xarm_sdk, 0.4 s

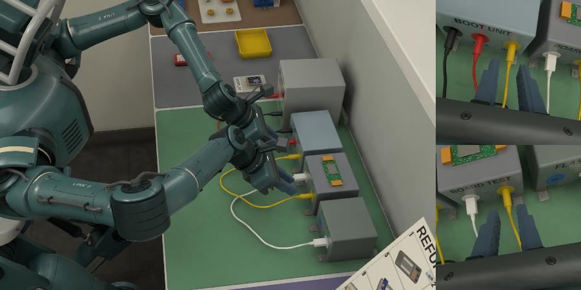R 601 -170 892, 68 0 -73, 0 -100 0, 22. L 601 -33 892, 68 0 -74, 1 -100 2, 23. Base. Camera 350 -970 1849, 8 70 -71, 99 -12 -1
right.set_servo_cartesian([601.1, -170.0, 892.0, 179.9, -43.0, 0.2])
right.set_gripper_position(172)
left.set_servo_cartesian([600.8, -33.5, 892.1, 178.8, -42.6, 1.4])
left.set_gripper_position(178)
base.move(0.0, 0.0, 0.0)

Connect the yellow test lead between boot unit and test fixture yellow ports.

right.set_servo_cartesian([561.8, -177.7, 929.1, 179.8, -42.8, 0.3])
right.set_gripper_position(327)
left.set_servo_cartesian([562.2, -26.9, 932.2, 178.9, -42.5, 1.4])
left.set_gripper_position(327)
base.move(0.2, 0.0, 0.0)
